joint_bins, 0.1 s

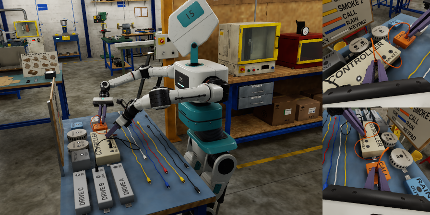R joints 78 60 -91 66 135 -62 -81, 574 -313 61, 24 67 -70, 94 -34 0, 12. L joints 95 13 -113 99 43 -47 80, 555 -79 72, 60 -39 -70, -54 -84 0, 11. Torso joints 382. Base. Camera 659 1348 720, -26 -90 -34, -95 29 -4

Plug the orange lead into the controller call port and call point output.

128 128 128 129 127 129 129 53 128 128 128 128 129 129 127 42 128 128 128 128
